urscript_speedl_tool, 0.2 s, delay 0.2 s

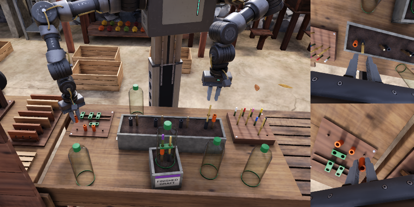R -384 811 869, 1 100 0, -75 0 -66, 16. L 257 622 809, 0 100 1, -100 0 5, 21. Base. Camera 1689, 1 63 77, 100 -2 0

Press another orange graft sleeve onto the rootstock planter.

speedl(in_tool([0.205, -0.101, -0.047, -0.05, 0.00, 0.32]), a=5) # right
rq_move(255) # right
speedl(in_tool([-0.059, -0.166, 0.048, 0.00, 0.00, 0.00]), a=5) # left
rq_move(207) # left
set_base([0.000, 0.000, 0.00])
